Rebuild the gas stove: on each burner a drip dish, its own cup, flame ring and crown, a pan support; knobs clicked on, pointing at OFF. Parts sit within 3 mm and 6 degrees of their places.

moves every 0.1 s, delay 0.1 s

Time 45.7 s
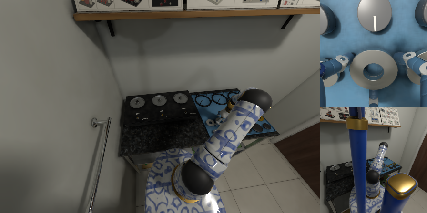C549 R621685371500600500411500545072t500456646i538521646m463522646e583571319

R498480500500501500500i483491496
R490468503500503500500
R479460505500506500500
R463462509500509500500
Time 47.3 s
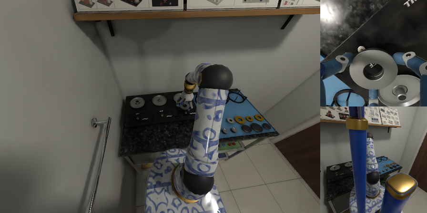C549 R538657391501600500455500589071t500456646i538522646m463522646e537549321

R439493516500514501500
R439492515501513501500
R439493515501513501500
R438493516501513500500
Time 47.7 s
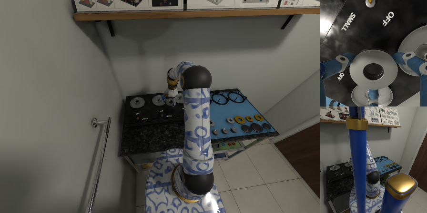C549 R512654397500600500475500597071t500456646i538522646m463522646e524553325

R438493516500513500500
R439493516501513501500
R439493516501514501500
R439495515501514501500
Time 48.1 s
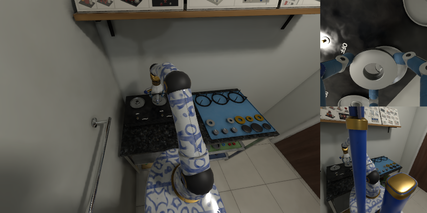C549 R485651404500600500495500600071t500456646i538522646m463522646e510562330

R441498515501513501500
R448502513501510500500
R459506511501507500500
R475511507501504501500
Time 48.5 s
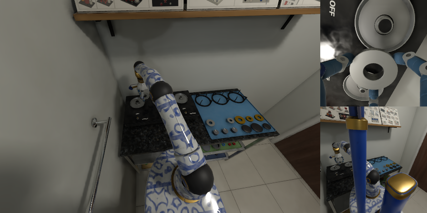C549 R462652409501600500510500599071t500456646i538522646m463522646e497579336

R489512504
R497507502
hold
hold
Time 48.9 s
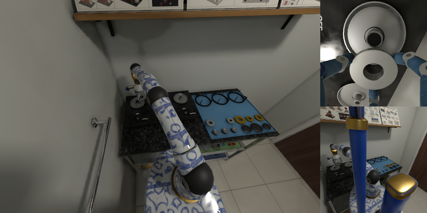C549 R459656410500600500512500599071t500456646i538522646m463522646e496584337

hold
hold
R489502495
R479504491
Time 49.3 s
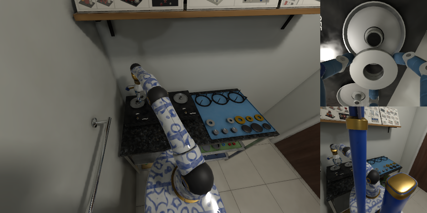C549 R457656409500600500512500599071t500456646i538522646m463522646e494584337

R478505491
R483505494
R489506496
R493507497
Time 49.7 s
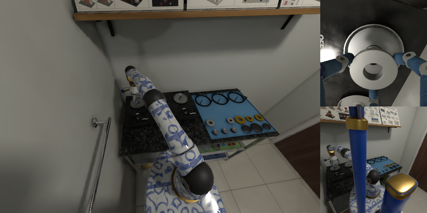C549 R450659406500600500512500599071t500456646i538522646m463522646e491587336

R497506498
R500506500
R500505500
R500505500
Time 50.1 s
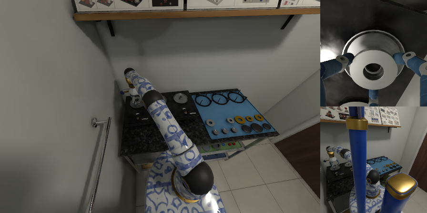C549 R449662406500600500512500599071t500456646i538522646m463522646e490588336

Rm515489496
hold
hold
R501504500
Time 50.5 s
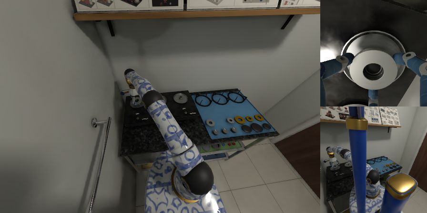C549 R449662406500600500512500599071t500456646i538522646m462521646e490588336

R501508500t500510499i487493498m512493498
R500509500t500503500i496498500m504498500
R500507500t500499500i501500500m499500500
Rt500499500i501501500m499500500
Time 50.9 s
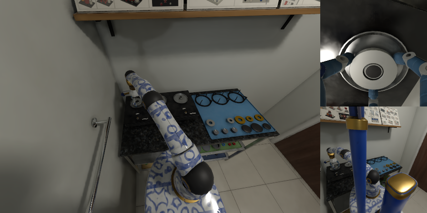C549 R449666406500600500512500599074t500455646i539522647m461522647e490589336

Rt500498500i501501500m499501500
Rt500498500i502501500m498501500
R500498500t500496500i504502500m497502500
R500490499i503502500
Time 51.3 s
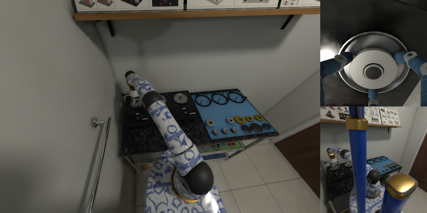C549 R449666406500600500512500599079t500452646i541524647m459523647e490589336

R504482499t500501500i499499500m501500500
R520479495i498499500
R539480489
R554486484500499500500
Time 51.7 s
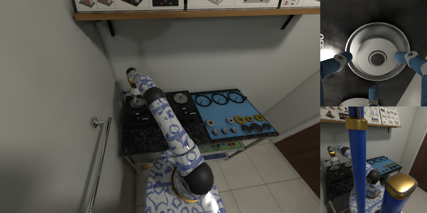C549 R457658404500600501512499599078t500453646i541524647m460523647e495576333

R561493483
R564498483
R564500483499499499500
R564500483
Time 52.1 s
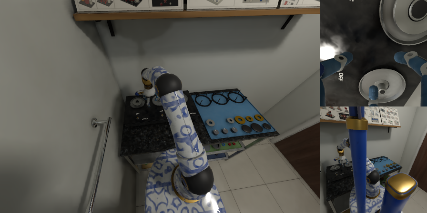C549 R484656397500600501511499599078t500453646i541523647m460523647e509558326

R564501483
R564501483498499500500
R563501483
R563501483
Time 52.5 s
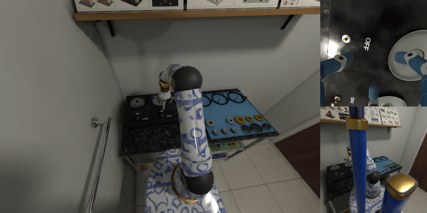C549 R512657390499600501509500600078t500453646i541523647m460523647e522549321

R563501484
R563501484
R563501483499499499500
R564501483
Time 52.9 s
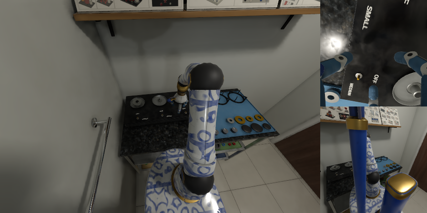C549 R540657383499600501509500600078t500453646i541524647m460523647e534545317

R564502483
R563501484
R563501483
R563504483500499499500
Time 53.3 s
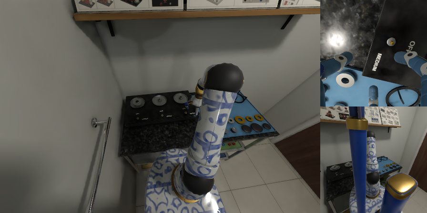C549 R568658376500600500509500600078t500453646i541524647m460523647e545545315

R562510484
R558519485
R552528487
R537535490499499500500
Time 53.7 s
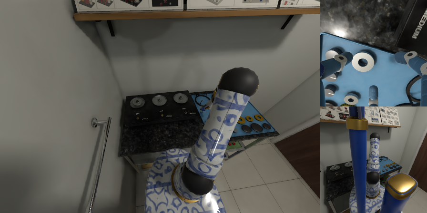C549 R593666369500600500508500600078t500453646i541523647m460523647e558550317

R522538495
R509531498
R503521499
R500510500501500499500
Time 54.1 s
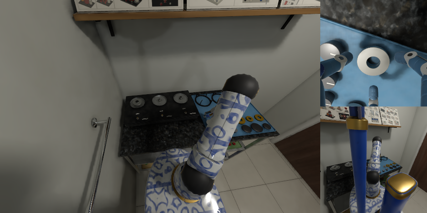C549 R599679368500600499507501600078t500453646i541523647m460523647e565558322

R499503500
hold
hold
R500505500
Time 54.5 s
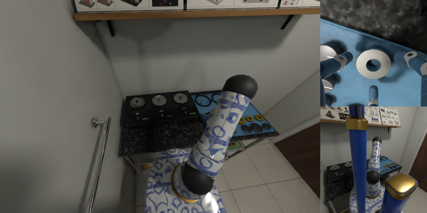C549 R599680368500600500507500600078t500453646i541523647m460523647e565558322

R500511500
R500512500
R500509501t500503500i498499500m503499500
R499505500t500508500i493496500m507496500
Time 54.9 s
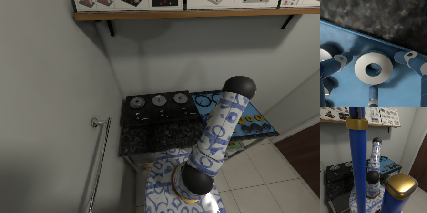C549 R599685368500600500507500600077t500454646i540523647m460523647e566561324

R499502500t500512500i490494500m510494500
Rt500502500i498499500m502499500
R500500500t500505499i493496498m508496498
Rt500509497i488493496m513492496
